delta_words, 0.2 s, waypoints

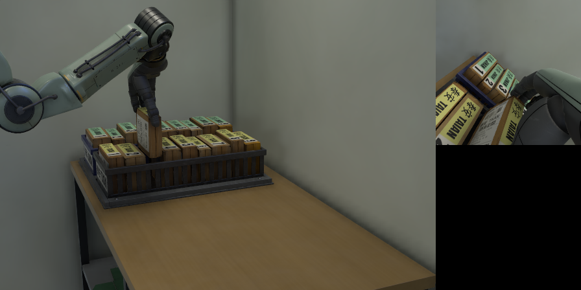R -183 330 1445, 10 99 8, -38 -3 93, 115, tips 20 -19 144, 27 131 145, 5 130 148, -16 126 145. Base. Camera 521, 0 27 96, 100 1 0

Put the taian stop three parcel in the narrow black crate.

R down 8 tipaway 0t497506501i500491503m500492501 B500500500
